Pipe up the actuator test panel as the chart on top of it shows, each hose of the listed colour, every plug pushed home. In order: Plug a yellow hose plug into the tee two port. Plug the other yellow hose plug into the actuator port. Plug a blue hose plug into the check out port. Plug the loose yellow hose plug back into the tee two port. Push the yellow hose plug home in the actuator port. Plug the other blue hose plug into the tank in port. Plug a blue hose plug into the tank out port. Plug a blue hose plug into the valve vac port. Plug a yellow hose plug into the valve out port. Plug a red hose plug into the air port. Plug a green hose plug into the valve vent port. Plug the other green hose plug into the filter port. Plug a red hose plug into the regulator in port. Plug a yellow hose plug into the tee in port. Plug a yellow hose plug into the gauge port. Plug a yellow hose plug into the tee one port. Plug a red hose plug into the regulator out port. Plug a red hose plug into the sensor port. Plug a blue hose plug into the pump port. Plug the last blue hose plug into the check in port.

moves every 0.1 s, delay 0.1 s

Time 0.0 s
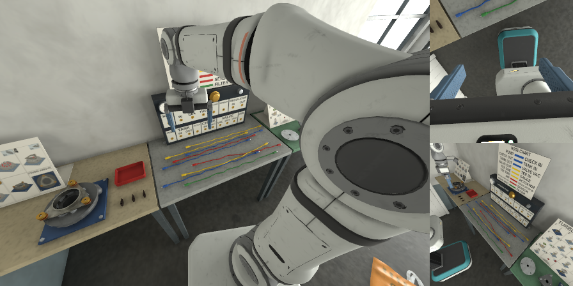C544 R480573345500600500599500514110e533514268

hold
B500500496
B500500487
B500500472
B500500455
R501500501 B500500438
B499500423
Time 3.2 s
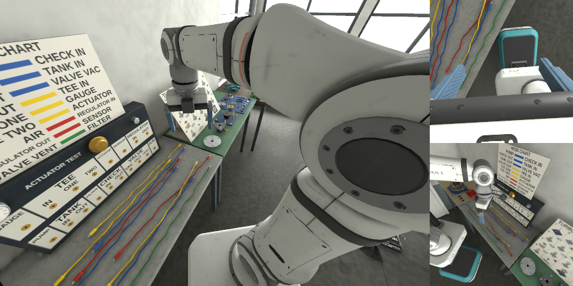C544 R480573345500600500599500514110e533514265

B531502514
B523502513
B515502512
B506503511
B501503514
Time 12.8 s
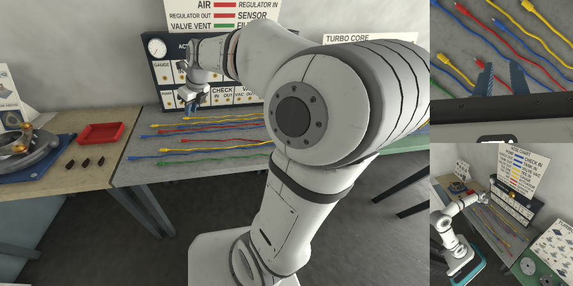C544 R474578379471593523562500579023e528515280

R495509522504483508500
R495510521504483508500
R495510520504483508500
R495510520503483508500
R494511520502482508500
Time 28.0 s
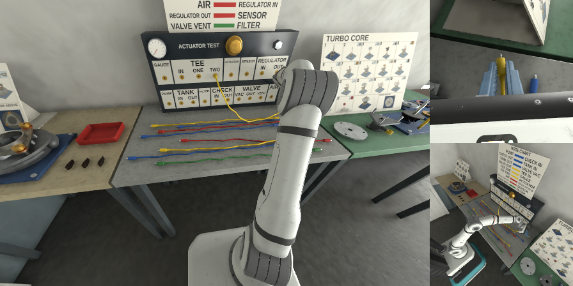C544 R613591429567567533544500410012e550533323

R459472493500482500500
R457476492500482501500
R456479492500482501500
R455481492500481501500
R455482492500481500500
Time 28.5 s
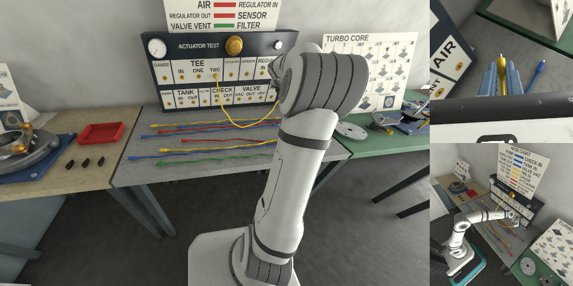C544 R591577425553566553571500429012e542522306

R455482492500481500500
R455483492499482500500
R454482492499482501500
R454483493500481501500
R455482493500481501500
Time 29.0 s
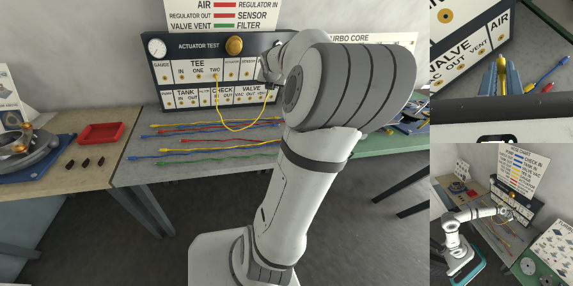C544 R566567421532567567590500457012e536517291

R455483492500481500500
R454483493500481500500
R454483495500481501500
R453484499499481501500
R452486504499482500500
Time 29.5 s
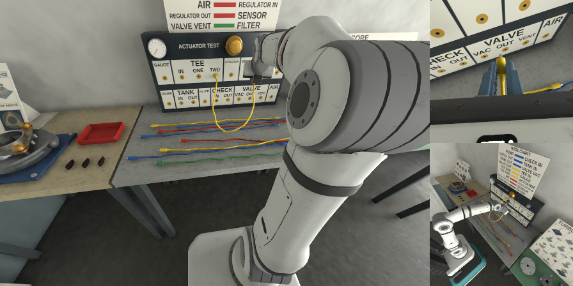C544 R542558418507566574600500490012e534515281

R453489510500483500500
R461494520500487501500
R472499527500492501500
R484504526
R493504520
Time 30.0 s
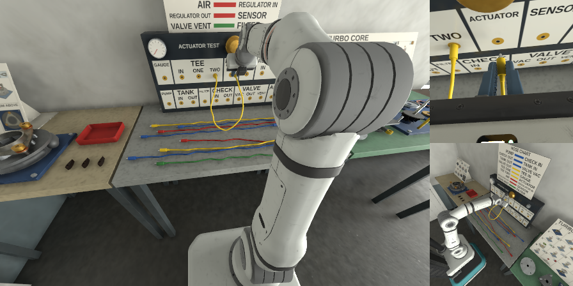C544 R522555427490567574599500513012e532516288

R498502511501499500500
hold
hold
hold
hold
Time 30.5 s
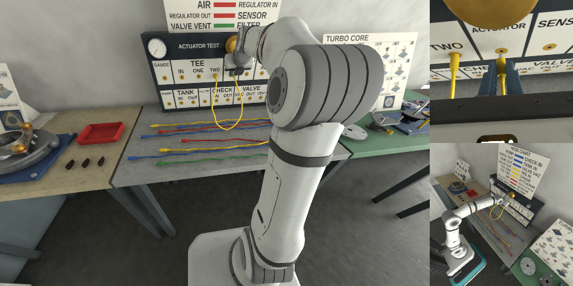C544 R521556431489566574599500514012e532518294

hold
hold
hold
hold
R501504501
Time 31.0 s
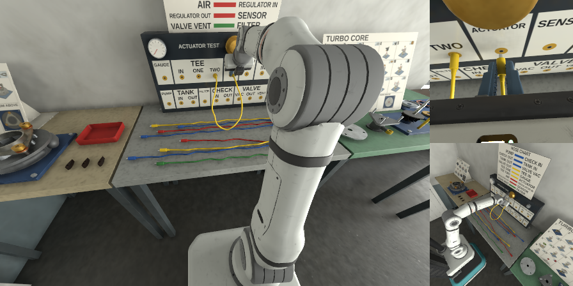C544 R521556431490566574599500514012e532518294

R501507503
R500507504
R500505504
R499502505
R499500507
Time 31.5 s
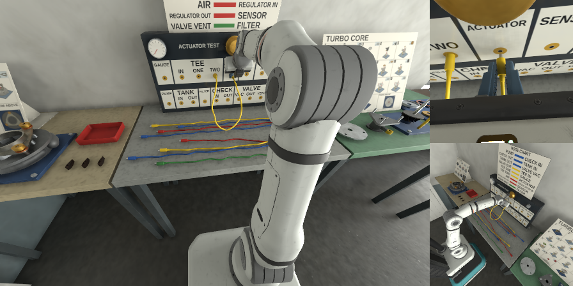C544 R521559433490566574599500514012e532518296

R499500508
R499501508
R499501509
R499502511
R499502513
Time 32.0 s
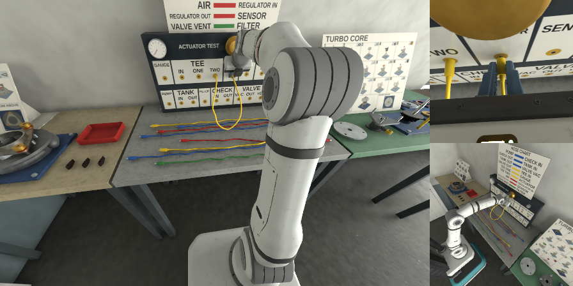C544 R521559436489567573599500514012e532519300

R499503514
R499502511
hold
hold
hold
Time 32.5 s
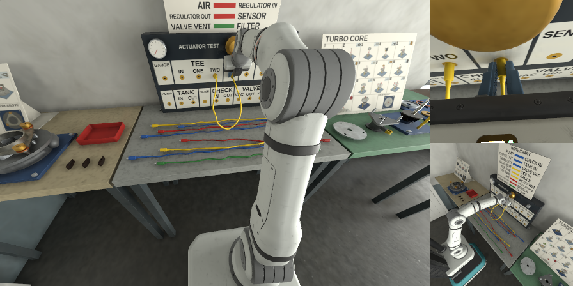C544 R521559437489568573599500514012e532520302

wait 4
R500501504
R500500499
R500500498
hold
hold
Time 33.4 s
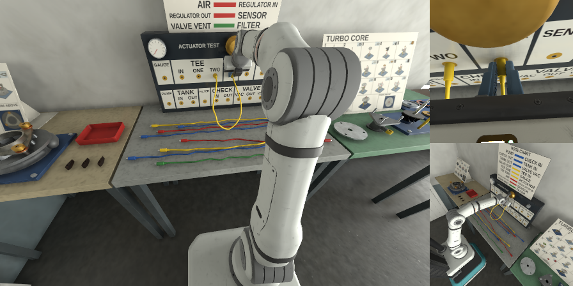C544 R521559436490566574599500514012e532519299

hold
R500500498499500500511
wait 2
R501500499500500500500
hold
R500500500
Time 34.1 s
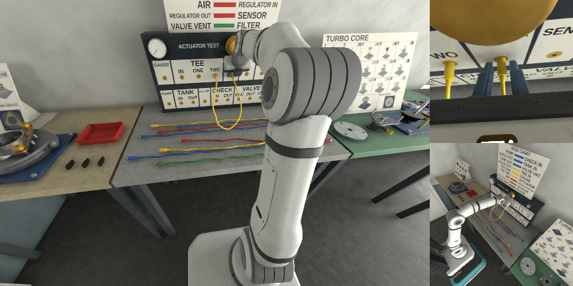C544 R521559436490567574599500514023e532519299

hold
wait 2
R501491492
R504484483
R514479474500503500500
R525483472500507500500
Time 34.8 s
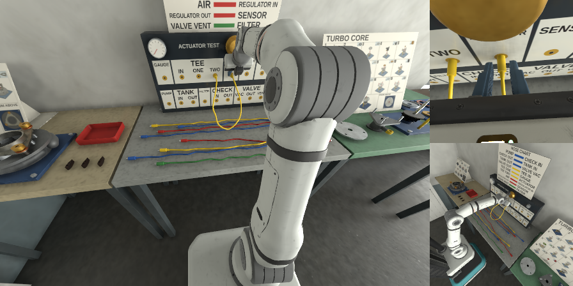C544 R522556432490567574599500514023e532518296

R533491476500512500500
R537500482500517500500
R537508489500519500500
R537511491500519500500
R536513493499519500500
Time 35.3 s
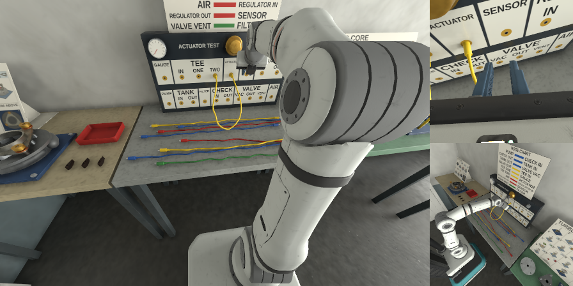C544 R538553421507566575600500491023e533515284

R535514495499520500500
R536515496500520499500
R536516496500519499500
R536516495500519500500
R535516496500520500500
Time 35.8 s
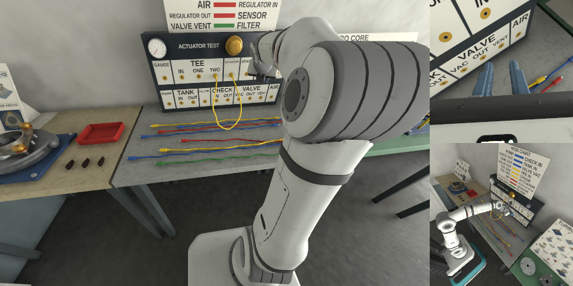C544 R557560419532567567590500457023e534516286

R535515496500520500500
R535515496500519500500
R536515495500519499500
R535516496500520499500
R535517496500520500500
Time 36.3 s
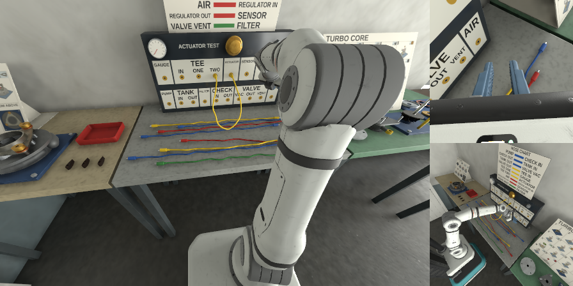C544 R576569416553567552570500428023e536518294

R535516496500519500500
R534517496499519500500
R534518497499519500500
R533520497500519500500
R533521496500519499500
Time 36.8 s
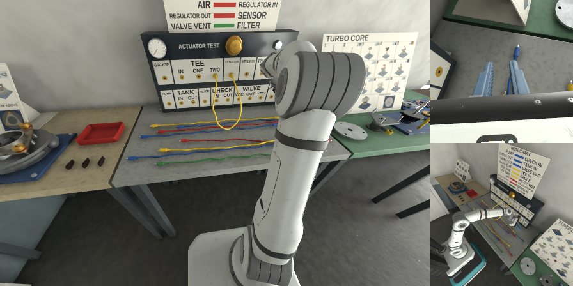C544 R595578414568567529540500408023e540522306

R531525497500517499500
R529528498500513500500
R521525499500507500500
R513520500500503500500
R505512500
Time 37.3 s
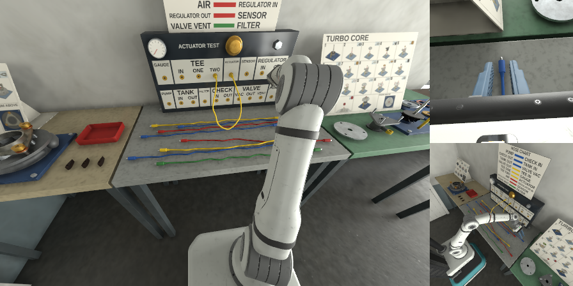C544 R611592413573567510514500401023e546530320

hold
hold
hold
R504506502500500499500
R509513503
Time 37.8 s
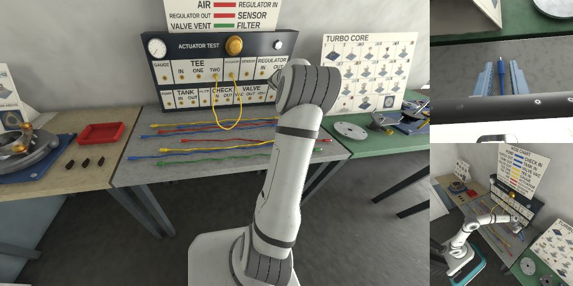C544 R611594413573567510514500401023e547530320

R510520503
R508521502
R505518501
R502513500
R500506500501500500500
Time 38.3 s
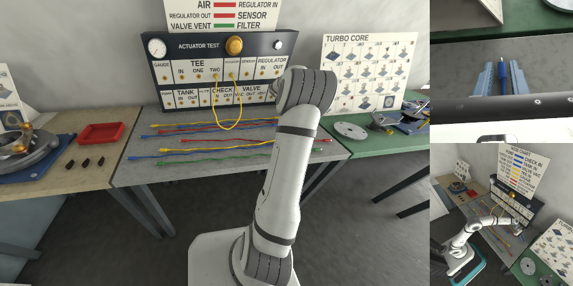C544 R615603414574567510514499401023e549533324

hold
hold
R500499500500500500477
hold
hold
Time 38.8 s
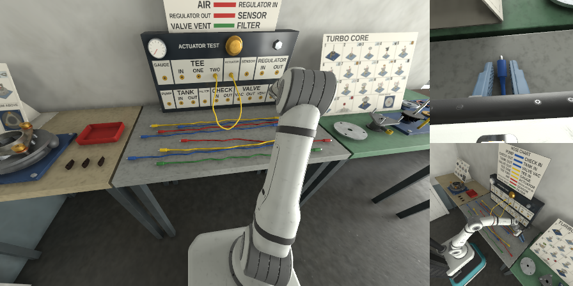C544 R616605415574566511514500401020e549533324

hold
hold
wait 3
R500488500
R498476500500499500500
R489469499500494500500
